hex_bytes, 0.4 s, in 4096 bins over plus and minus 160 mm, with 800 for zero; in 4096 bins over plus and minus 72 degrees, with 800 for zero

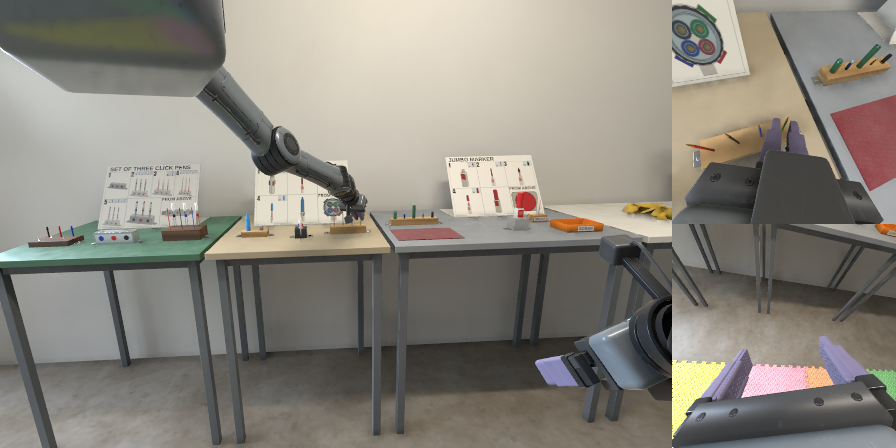R 300 258 355, 7 65 76, 94 -30 17, 94. L 83 272 1249, 30 65 70, 92 0 -39, 12. Base. Camera 340, -1 24 97, 100 2 0

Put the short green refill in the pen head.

8008008008008008000008008058007F7803809FFC800800800
